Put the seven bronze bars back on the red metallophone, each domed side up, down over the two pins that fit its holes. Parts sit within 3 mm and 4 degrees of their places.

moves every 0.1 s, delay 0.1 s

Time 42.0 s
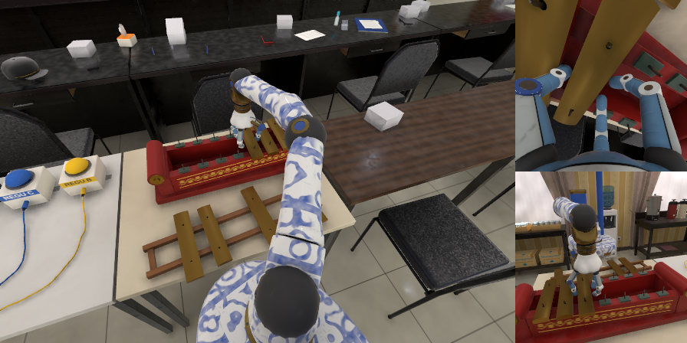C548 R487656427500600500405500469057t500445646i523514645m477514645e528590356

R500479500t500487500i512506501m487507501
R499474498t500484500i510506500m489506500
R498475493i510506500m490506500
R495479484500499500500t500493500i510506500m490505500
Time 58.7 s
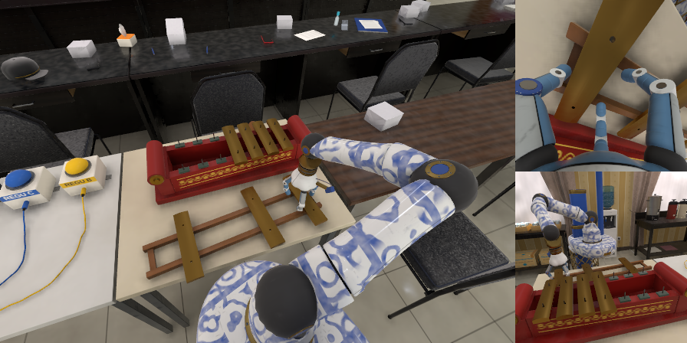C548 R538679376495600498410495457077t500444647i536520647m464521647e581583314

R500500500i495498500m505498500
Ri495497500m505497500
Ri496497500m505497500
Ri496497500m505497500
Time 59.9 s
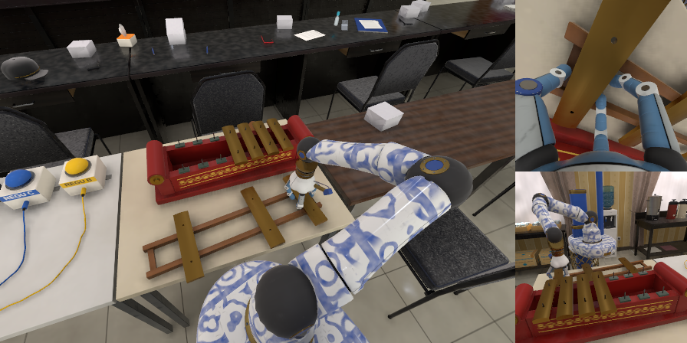C548 R538682376500600500410500457049t500445647i518510647m481511647e580582316

Rt500510499i492494496m508494496
Rt500524496i482486488m518486488
Rt500537490i470479474m530479474
Rt500537490i474480477m525480477
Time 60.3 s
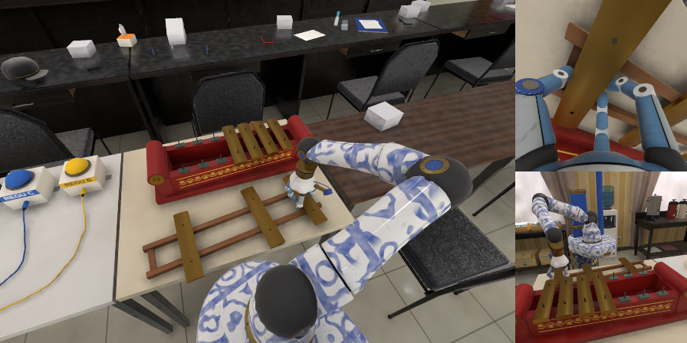C548 R538682376500600500410500457037t500448647i510509643m490509643e580582316

Rt500540488i478479480m522479480
R500498500t500538489i479478480m521479480
R500495500m520478480
R500491500
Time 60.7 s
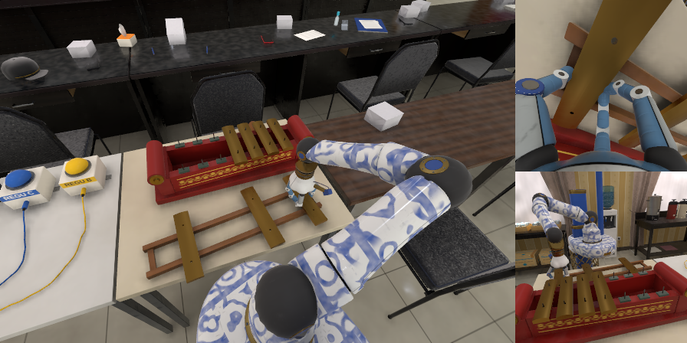C548 R538682376500600500410500457031t500449646i505508642m494508642e580582316

R500485500i480477479m520477480
R500476499
R500464499
R499454500i481477480m519477480
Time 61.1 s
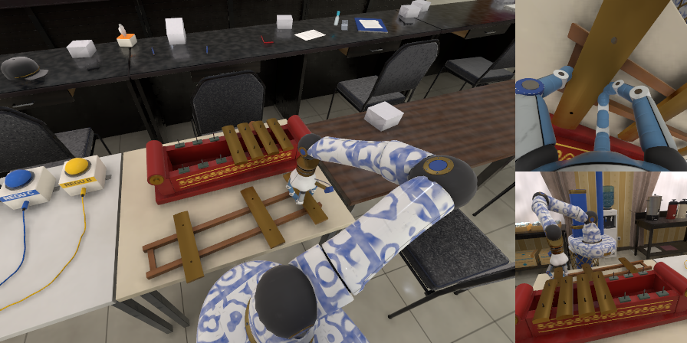C548 R538677375499600500410499457031t500449646i505508643m494508643e580580314

R498448501500501499500
R494448503500502499500i482476480m518477480
R487449506500503499500
R476455511500503500500i483476481m517477481
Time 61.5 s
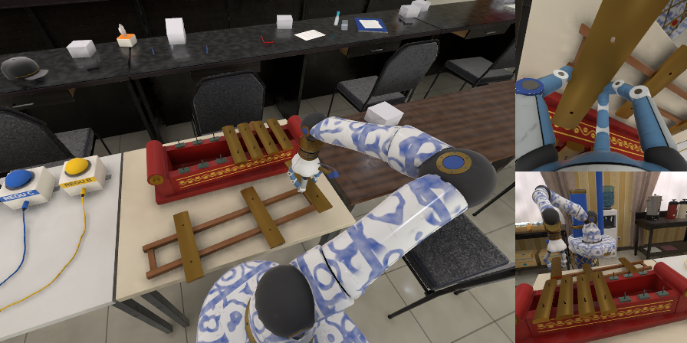C548 R537658376500600500409500458031t500448646i506507643m494507643e577571309

R466464517500503500500
R458476521i484476481m516476482
R452486524501502499500
R450493525501502499500i485476482m515476483e471504538
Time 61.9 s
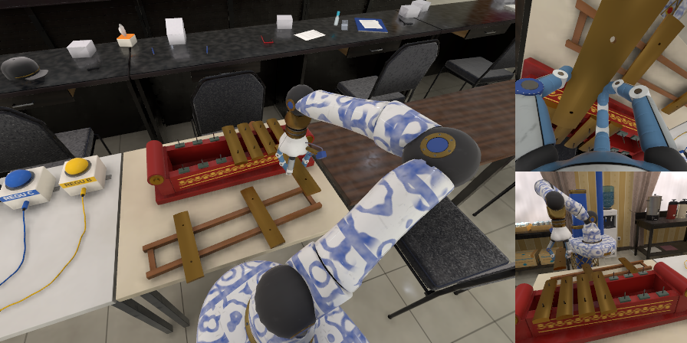C548 R524644382499600499407499462031t500448646i506507643m494507643e569565316

R450496524e470508538
R450497524501501500500i486476483m514476483e467507536
R450496524501502500500e463506534
R450496525m513476484e460508532
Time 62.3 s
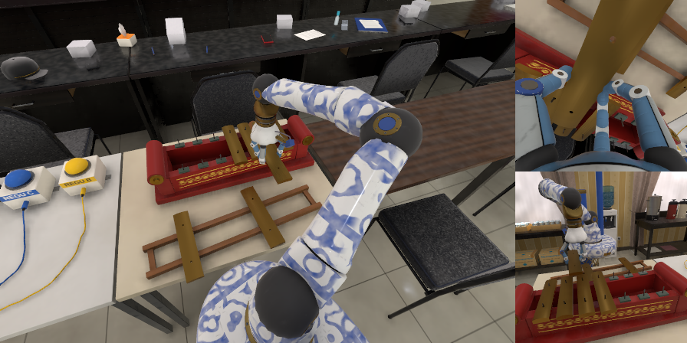C548 R503643393500600499407499464031t500447646i506506643m494506643e556568332

R450496525e458510530
R450496525501501500500i487475483m512476484e455511527
R450496524501502500500
R451496524502502499500i488475484m511475484
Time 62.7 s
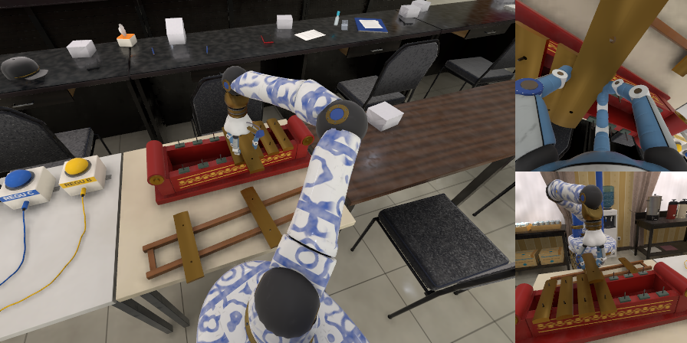C548 R482644403499600498406499466031t500447646i506506643m494506643e539573345

R453496523502502499500
R460498520
R468501516t500540489i489476485m511476485
R479506512
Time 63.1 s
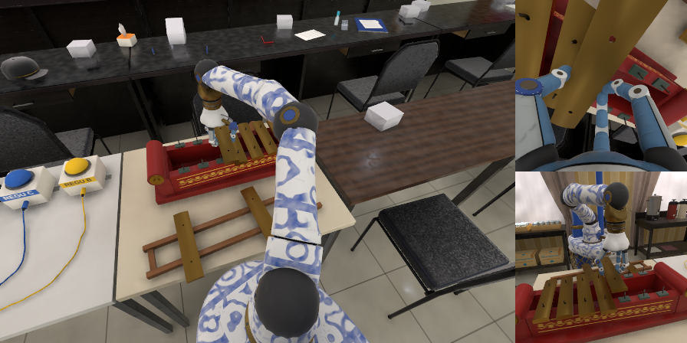C548 R463644413499600499405499469031t500447646i506506643m494506643e519580353

R487509507
R495506504
R499500501
hold
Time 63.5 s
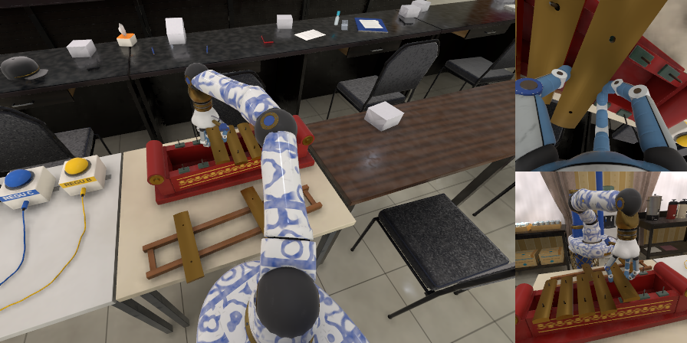C548 R456648416500600499405499469031t500447646i506506643m494506643e510585355

hold
hold
hold
R502497500
hold
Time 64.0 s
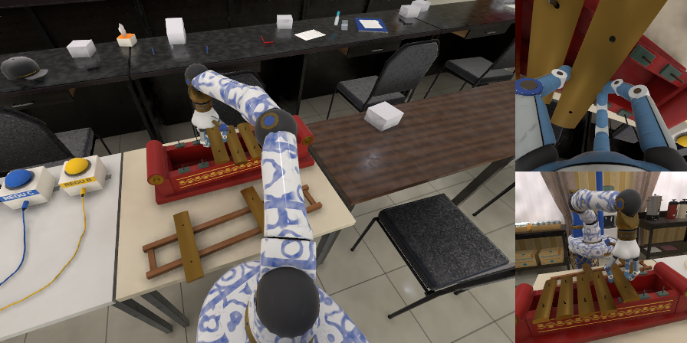C548 R456648417499600500405499469031t500447646i506506643m494506643e511585355

R502499500
R501499499
R500501499t500540488m510476486
R500503499
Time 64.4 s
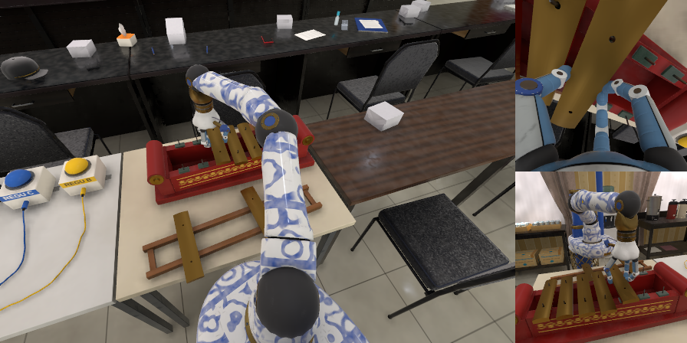C548 R457650417499600500405499469031t500447646i506506643m494506643e511585355

R500505499
R501506499
R500507499
R500507499
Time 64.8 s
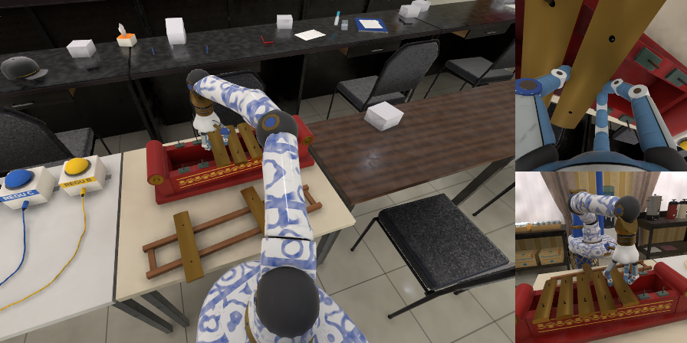C548 R457653417499600500405499469031t500446646i506505643m494505643e512586356

R500505500
R501503500
hold
Ri490477486
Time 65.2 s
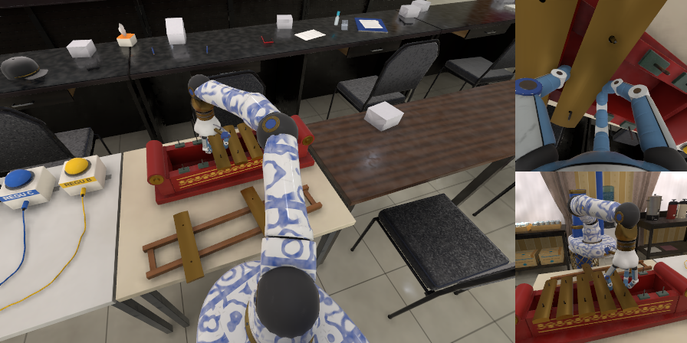C548 R457657417499600500405499469031t500446646i506505643m494505643e512588356

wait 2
R500500499t500521497i494488494m506488494
Rt500499500i499500500m501500500
Ri501500500m499500500
Rt500499500i502501500m498501500
R501499500500500500500t500499500i502500500
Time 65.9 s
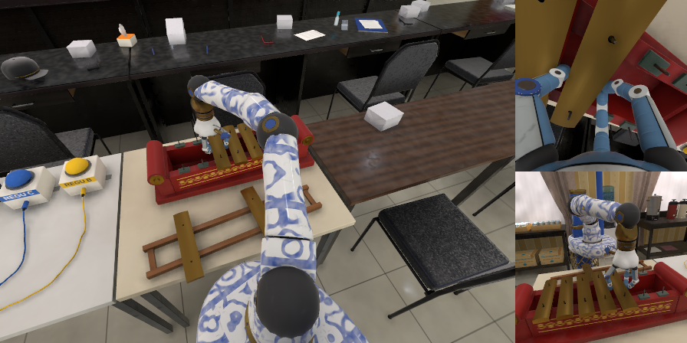C548 R456657417500600500405500468034t500444646i507506643m493506644e512588357

Rt500498500i503501500m497501500
Rt500494500i513506501m487506501
Ri523511502m478511502
Rt500494501i523511503m477511503
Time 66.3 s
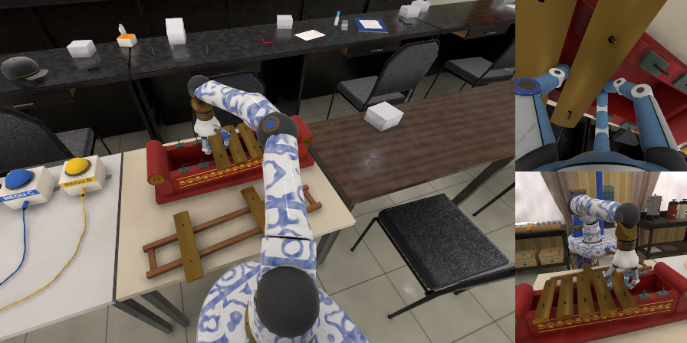C548 R456657417500600500405500468041t500443646i511508644m489508644e512588357

R501500500i517509502m483509502
R501497500t500495500
R501490500t500495499
R501481500t500482498i511506500m489506500
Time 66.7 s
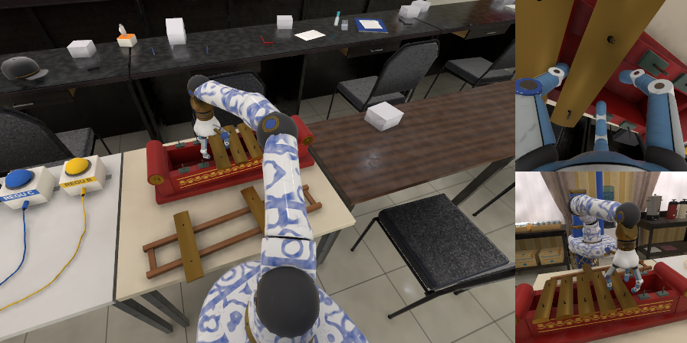C548 R456657417500600500405500468076t500441647i534520646m466520646e512588357

R501475499t500479497
R501474495t500479496i509505500m490505500
R498478487t500492499i510506500m490506500
R495484477500499500500t500498502i510506500m490506500
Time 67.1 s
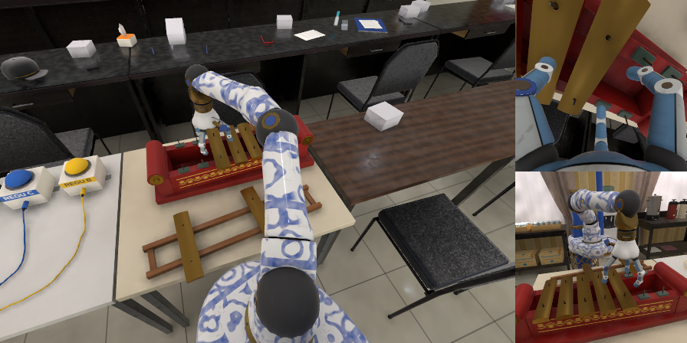C548 R456647416500600500405500469104t500421644i544525646m456525646e511584355

R493490467t500503503
R492495459499499499500t500505502
R490498452t500505501
R489499448499499500500t500505500
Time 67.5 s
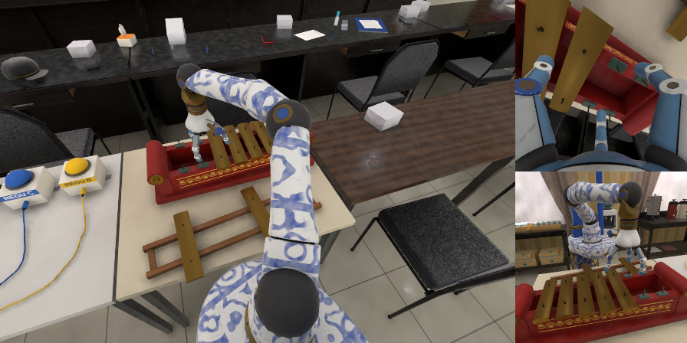C548 R454643404500600501405500467119t500421647i553531647m447531647e517576352

R489500446499499500500t500504500
R489500446t500504500
R489500447t500504500
R489500447499499500500t500504500
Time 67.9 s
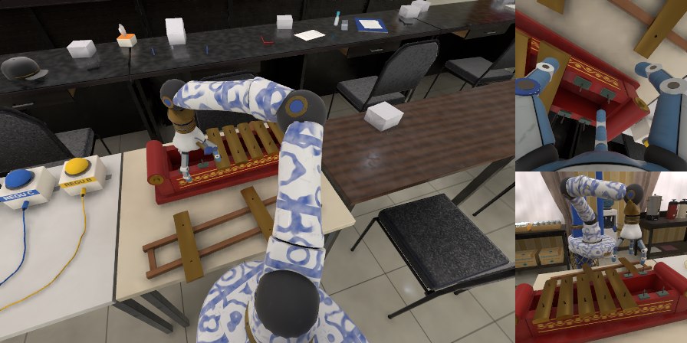C548 R449642382500600501406500467115t500427647i554531647m446531647e522568346

R489500446t500504500
R488501446498499500500t500504500
R488502447498499500500t500504500
R489506448499498500500t500505500
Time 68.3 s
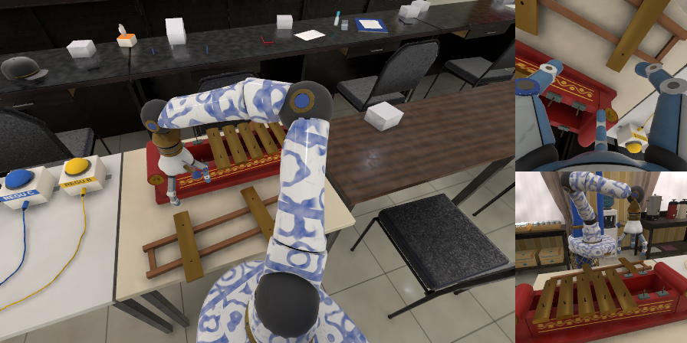C548 R444642360500600501406500465112t500432647i554531647m446531647e521560341

R490512451t500504500
R490520456
R492530464499499500500
R494537474499498500500
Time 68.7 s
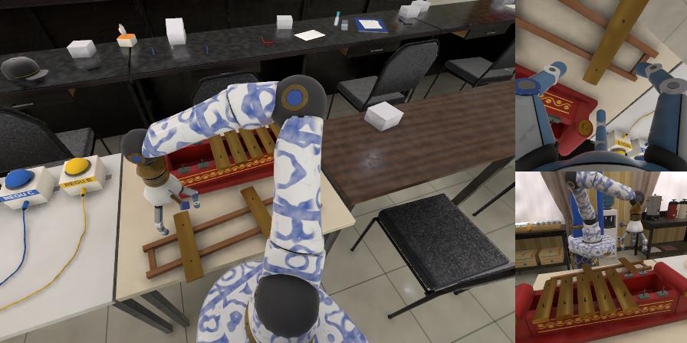C548 R440647339500600501407501464109t500437647i554531647m446531647e516556338

R496541484
R498539492
R500531497
R500520499
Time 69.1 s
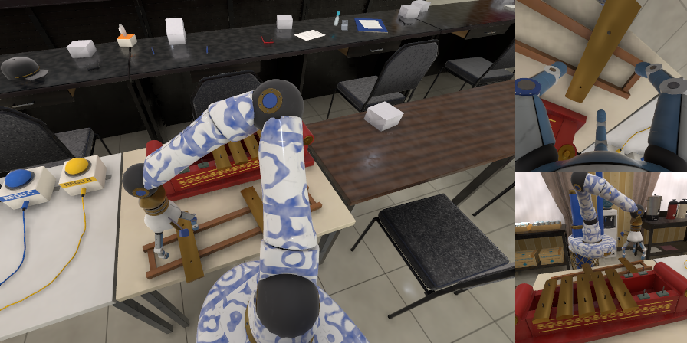C548 R438664331501600500407501462109t500437647i554531647m446531647e508561341

R500509500
hold
hold
hold
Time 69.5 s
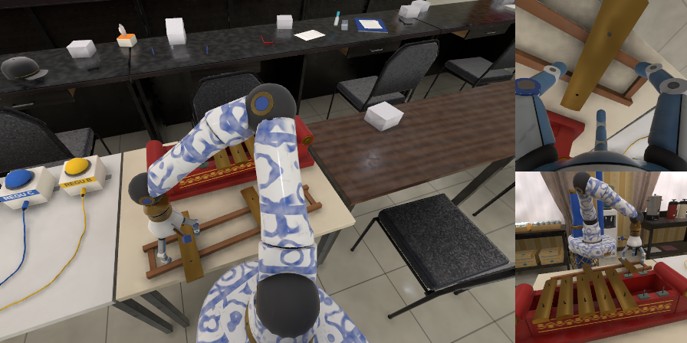C548 R438669331500600500407500462109t500437647i554531647m446531647e506563343

hold
R500508500499500503500
R501517501498499505500
R501521501498499504500
R500519500t500502500i497498500m503499500
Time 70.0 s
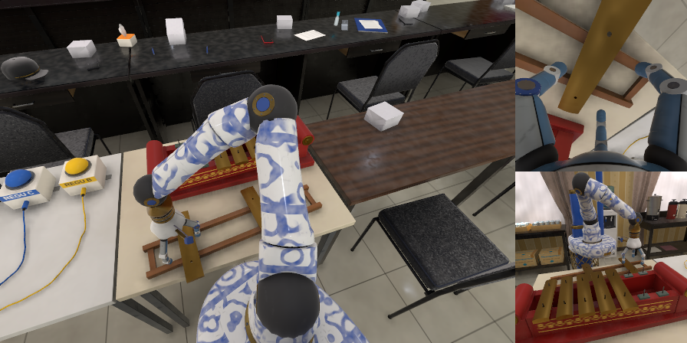C548 R438673331497600499408497462109t500437647i554531647m446531647e507565345

R500512499t500504500i495497500m505497500
R500505500
Rt500503500i495497500m504497500
Rt500502500i495497500m505497500
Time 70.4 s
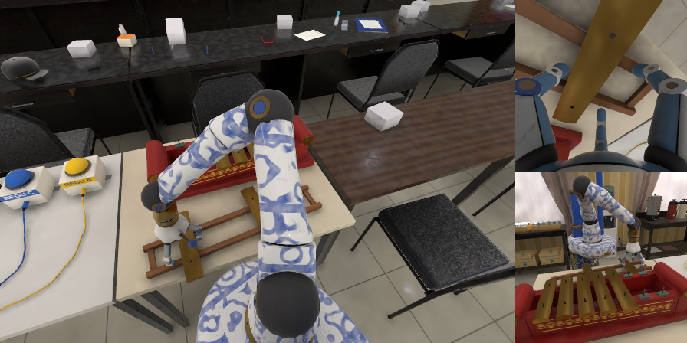C548 R438678331495600498408495461100t500441647i550529646m450529646e506568347

Rt500502500
Rt500503500i495497500m505497500
Rt500504500i495497500m505497500
Rt500504500
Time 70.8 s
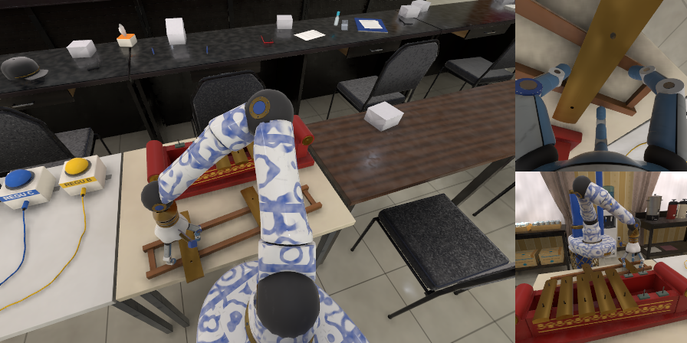C548 R438679331495600498408495461091t500443647i545526646m455526646e506568347

Rt500499500i496497500m504498500
Ri496497500m504498500
R500500500i496498500m504498500
Ri496498500m504498500
